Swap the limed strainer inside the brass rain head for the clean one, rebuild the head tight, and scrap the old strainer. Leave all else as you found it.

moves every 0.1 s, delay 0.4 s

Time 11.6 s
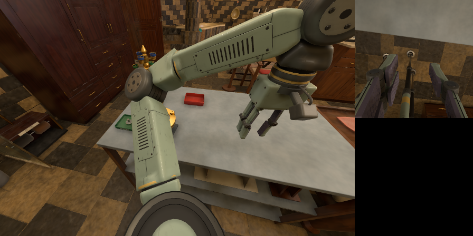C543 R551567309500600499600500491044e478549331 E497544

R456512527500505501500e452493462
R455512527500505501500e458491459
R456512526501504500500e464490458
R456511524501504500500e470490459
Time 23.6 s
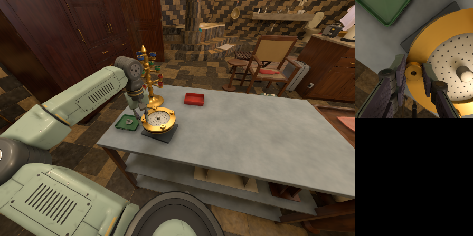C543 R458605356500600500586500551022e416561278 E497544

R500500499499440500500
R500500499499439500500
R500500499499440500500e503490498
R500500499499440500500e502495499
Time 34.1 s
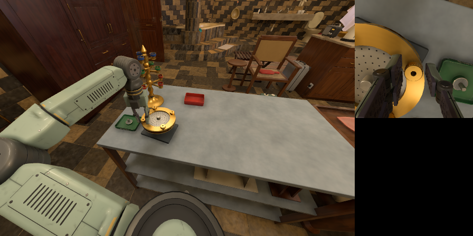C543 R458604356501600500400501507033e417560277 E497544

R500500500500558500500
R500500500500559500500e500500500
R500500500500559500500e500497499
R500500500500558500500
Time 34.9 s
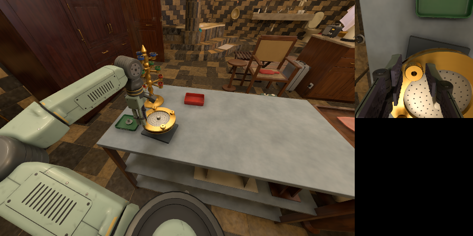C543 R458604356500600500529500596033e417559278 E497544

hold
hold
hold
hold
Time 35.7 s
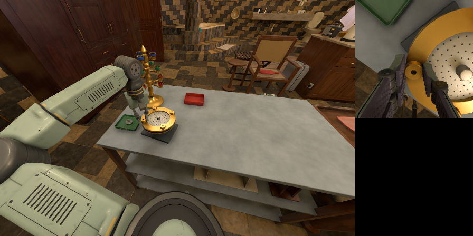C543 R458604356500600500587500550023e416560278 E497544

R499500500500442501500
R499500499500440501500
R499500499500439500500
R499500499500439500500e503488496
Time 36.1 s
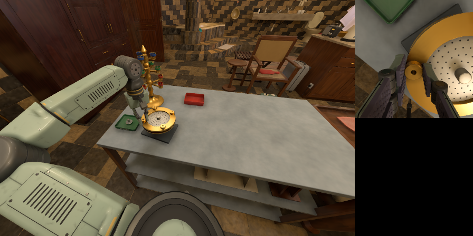C543 R458604356500600500578500563023e417559278 E497544

R499500499500439500500e502494498
R499501499499440500500e500500499
R499501499499439500500e500500500
R499501499500440500500e499502500
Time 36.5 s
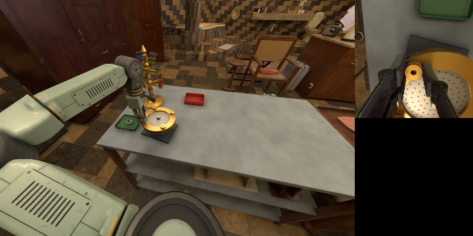C543 R458604356500600500502500600023e419551276 E497544

R499501499500440501500e499501499
R500501499499439500500e501497499
R500501499499439500500e500499499
R500501499500439500500e500500499
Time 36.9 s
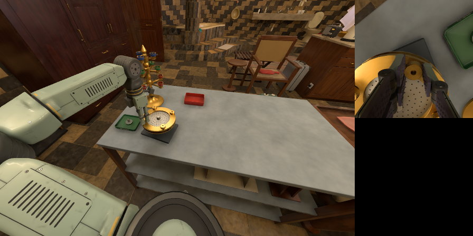C543 R458604356501600500423501564023e419550275 E497544

R500501499500441500500e499502500
R500501499499440500500e500500500
R500501499499441500500e500502501
R500501499500441500500e500501500
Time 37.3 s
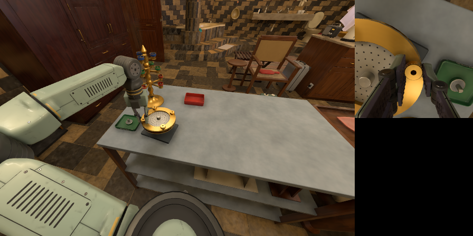C543 R458604356501600500402501478023e419550275 E497544

R500501499500440500500e499502500
R500501500499440500500
R500501500499441500500e505486498
R500501500500445500500e504489498
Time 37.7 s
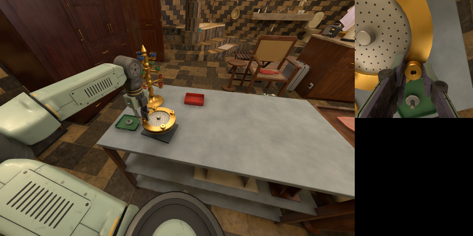C543 R458604356500600501456501410023e419550275 E497544

R500501500500465500500
hold
hold
R500501500500500500500
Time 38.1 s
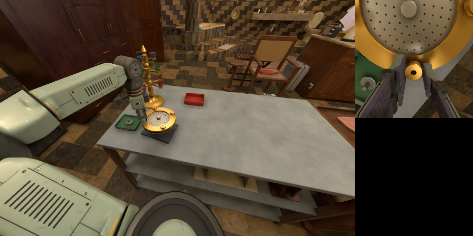C543 R458604356500600500543500409023e420547274 E497544

hold
hold
R500501500500501500510
hold
hold
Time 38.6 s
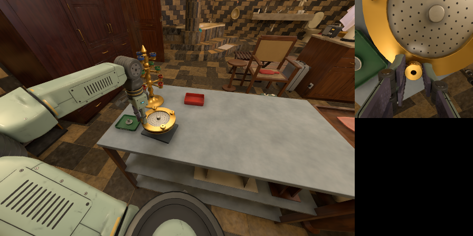C543 R458604356500600500569500427023e420546274 E497544

hold
R500500500500504500500e499505502
R500500500500525500500e496512503
R500499500500547500500
R500499500500557500500
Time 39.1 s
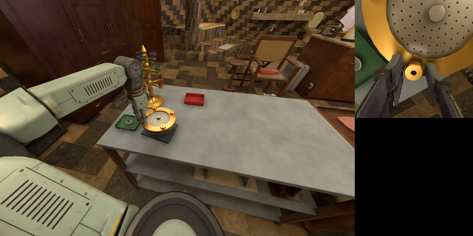C543 R458604356500600500568500427033e420546274 E497544

R500500501500559500500
R500500500500558500500
R500500500500560500500
R500500500500559500500
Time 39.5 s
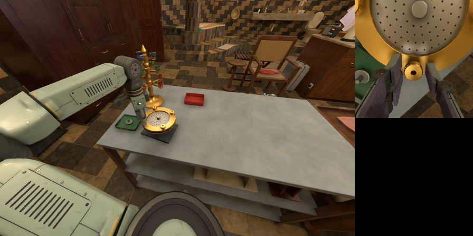C543 R458604356500600500537500407033e419550275 E497544

R500500500500558500500e499504501
R500501500500559500500
R500500500500560500500e500499500
R500500500500560500500e501497500
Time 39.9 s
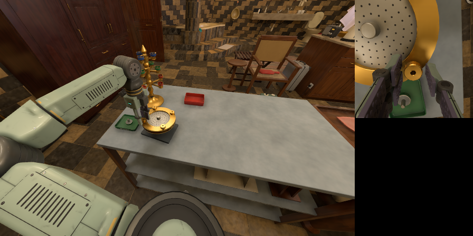C543 R458604356501600500450500413033e417558277 E497544

R500500500500559500500
R500500500500560500500e500500500
R500500500500559500500e500498499
R500500500500559500500e500499499
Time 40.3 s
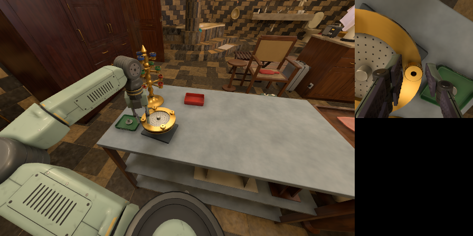C543 R458604356501600500401501484033e417560278 E497544

R500500500500559500500e500498499
R500500500500559500500
R500500500500560500500e500498499
R500500500500558500500e501497499
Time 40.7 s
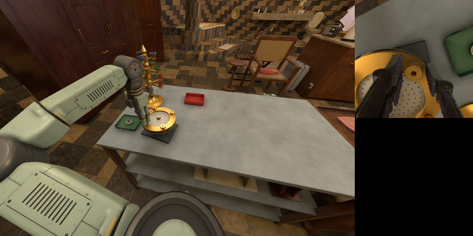C543 R458604356500600499426500567033e417560278 E497544

R500499500500559500500e500501500
R500500500500560500500e500500500
R500500500500555500467
R500500500500535500500e500503502
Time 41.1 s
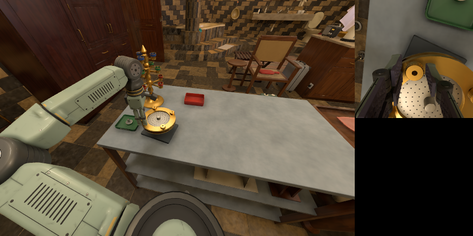C543 R458604356500600500506500600033e417560278 E497544

hold
hold
hold
hold
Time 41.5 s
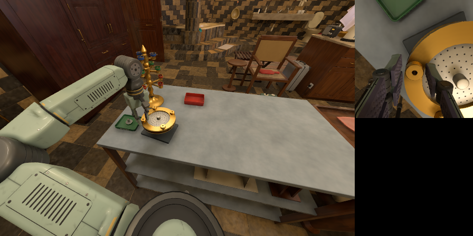C543 R458604356499600500581500559033e416560278 E497544

hold
hold
hold
hold
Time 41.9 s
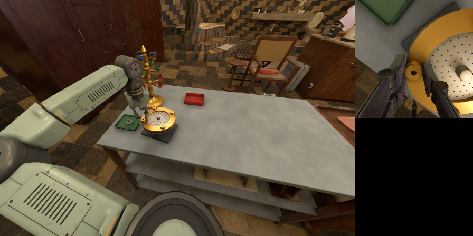C543 R458604356500600500586500550023e417560278 E497544

R499500499500475500500
R499500499500450500500
R499500499499441500500
R499500499499441500500
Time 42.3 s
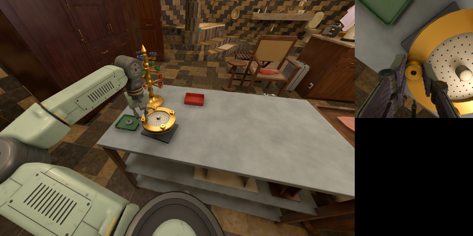C543 R458604356500600500586500551023e417560278 E497544

R499500499500440500500
R499500499500440500500
R499500499499439500500e502493498
R500500499499440500500
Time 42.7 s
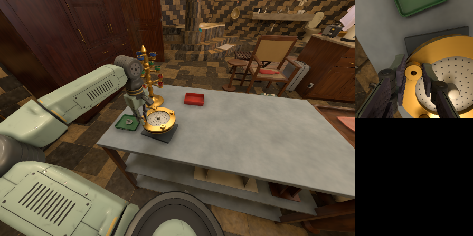C543 R458604356500600500544500590023e417556277 E497544

R500500499499439500500e500500500
R500500499500440500500e500500500
R500500499500440500500e499503501
R500500499499441500500e500500500
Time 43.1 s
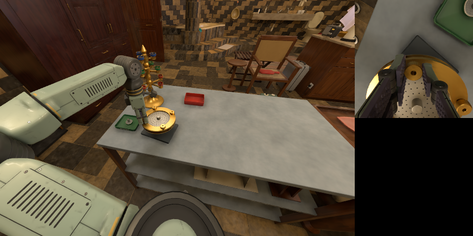C543 R458604356500600500458500591023e419550275 E497544

R500500499500441500500e499503501
R500501499500440500500e500500499
R500501499500441500500e499503501
R500501500500441500500
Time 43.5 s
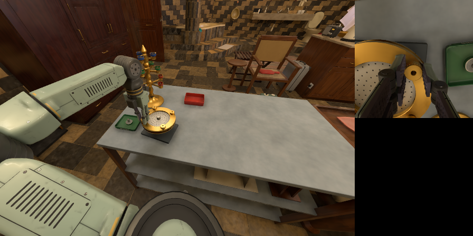C543 R458604356500600500403500523023e419550275 E497544

R500501500500440499500e500500500
R500500500500441500500e500501500
R500500500500441500500e499503500
R500499500500442500500e500499499
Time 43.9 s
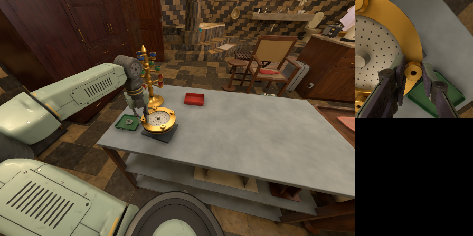C543 R458604356500600501421500439023e419550275 E497544

R500498500500441500500
R499497500500444500500e506483496
R499497500500466500500
R500499500
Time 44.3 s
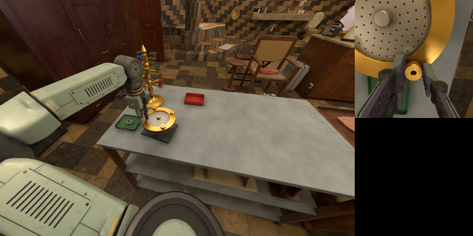C543 R458604356500600500500500400023e419550275 E497544

R500500500500498500500
hold
hold
R500492500500517500500
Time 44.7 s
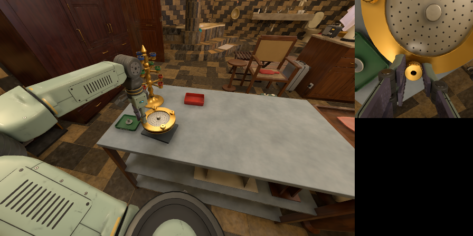C543 R458603356500600500567500426023e421545274 E497544

R502484501500533500500
R510478507500538500500
R520477515500537500500
R531483523500538501500
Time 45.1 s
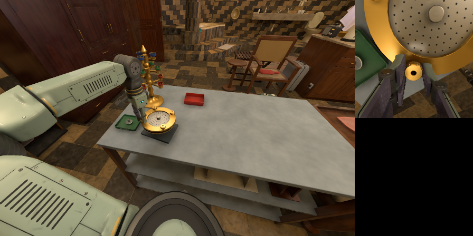C543 R458603356500600500569500427023e421545274 E497544

R537490528500538501500
R540497530500538500500
R541502531500538500500e521514544
R539507530501537500500e522514540
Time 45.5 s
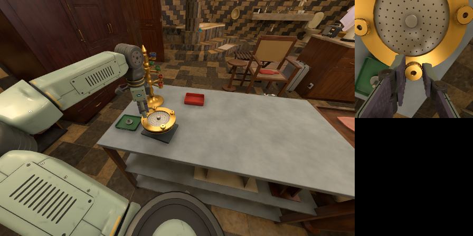C543 R462594360500600500522500402023e422546279 E497544

R539510529501537499500e525512537
R538513528501537500500e526513535
R539515529501538500500
R537518528501537500500
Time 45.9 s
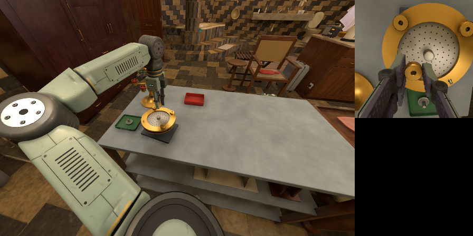C543 R479592372500600499464499407023e431549299 E497544

R536521528501538500500
R536525527501539499500
R534528526501538499500
R532531525501538500500
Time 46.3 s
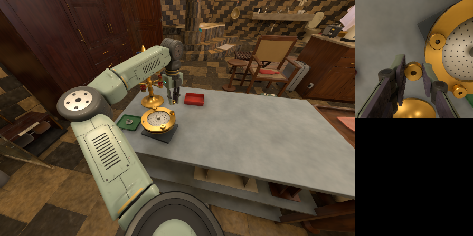C543 R497598385500600500419500441023e443555315 E497544

R529533522501538500500
R523537518501538500500
R516538514501535500500
R508531508501522499500
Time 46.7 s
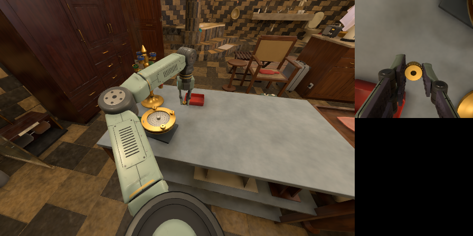C543 R512608397501600499400500495023e458562327 E497544

R502520502
R499510500
R500504500500500500521
R500501500
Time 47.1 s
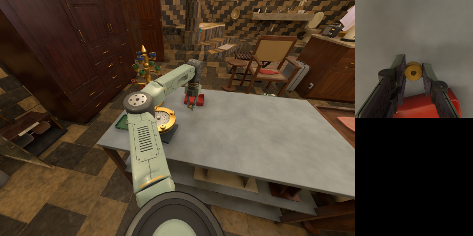C543 R523624405500600499413500550023e469571334 E497544

hold
hold
hold
hold
